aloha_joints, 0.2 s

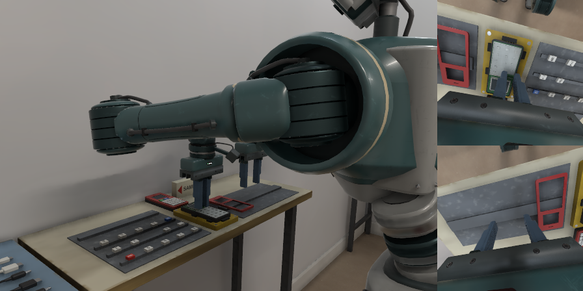R joints 83 49 -91 111 -97 86 -118, 424 -195 59, 0 0 -100, 0 100 0, 55. L joints 80 19 -90 98 80 -88 79, 422 21 45, 0 0 -100, 0 100 0, 14. Torso joints 344. Base. Camera -149 642 341, 63 -76 -17, -76 -65 2
[1.400, 0.332, -1.575, 1.705, 1.404, -1.533, 1.376, 0.13, 1.441, 0.857, -1.582, 1.935, -1.689, 1.496, -2.064, 0.50, 0.344, 0.000, 0.000, 0.000]

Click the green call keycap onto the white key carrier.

[1.392, 0.331, -1.580, 1.697, 1.395, -1.526, 1.370, 0.09, 1.441, 0.857, -1.582, 1.934, -1.689, 1.496, -2.064, 0.50, 0.344, 0.000, 0.000, 0.000]
